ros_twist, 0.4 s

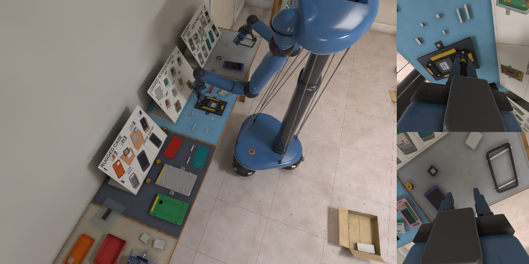R 398 -332 144, 34 -13 -93, -33 -95 1, 50. L 493 211 92, 0 0 -100, 84 -54 0, 16. Base. Camera 33 1256 1518, 22 -47 -85, -93 -37 -4

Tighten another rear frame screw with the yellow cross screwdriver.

right_twist: {linear: {x: 0.000, y: 0.000, z: 0.000}, angular: {x: 0.00, y: 0.00, z: 0.00}}
right_gripper: {position: 0.050}
left_twist: {linear: {x: 0.002, y: 0.001, z: 0.000}, angular: {x: 0.01, y: 0.00, z: -2.24}}
left_gripper: {position: 0.000}
cmd_vel: {linear: {x: 0.000, y: 0.000}, angular: {z: 0.000}}
